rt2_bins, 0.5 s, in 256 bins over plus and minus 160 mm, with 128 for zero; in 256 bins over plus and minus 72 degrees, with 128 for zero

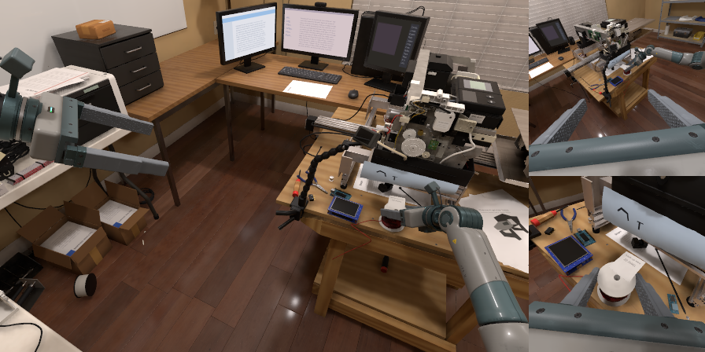R 624 -650 58, 76 -10 -65, -14 -99 -1, 73. L 613 27 461, 13 -85 -51, -99 -14 -3, 128. Head -18 39. Camera 136 -29 747, 73 -25 -63, -32 -95 0

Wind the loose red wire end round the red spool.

0 101 132 161 128 127 128 128 111 110 112 114 147 127 80 128 128
